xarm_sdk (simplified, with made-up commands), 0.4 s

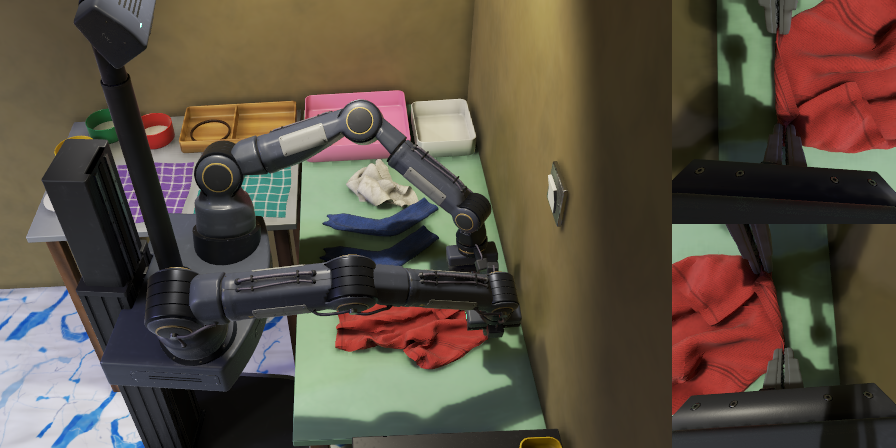R 677 -10 36, 0 35 -94, 99 12 4, 2. L 643 112 34, 6 -10 -99, -99 -14 -5, 4. Base. Camera 527 -1093 1368, -12 72 -68, 99 11 -6
right.set_servo_cartesian([676.8, -10.4, 35.7, 177.3, -20.3, 97.9])
right.set_gripper_position(14)
left.set_servo_cartesian([643.1, 112.0, 34.2, -177.2, -6.1, -82.3])
left.set_gripper_position(30)
base.move(0.0, 0.0, 0.0)

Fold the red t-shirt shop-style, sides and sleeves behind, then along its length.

right.set_servo_cartesian([677.9, -10.7, 34.7, 176.8, -20.0, 98.0])
right.set_gripper_position(92)
left.set_servo_cartesian([643.2, 112.4, 33.2, -177.1, -5.9, -82.4])
left.set_gripper_position(0)
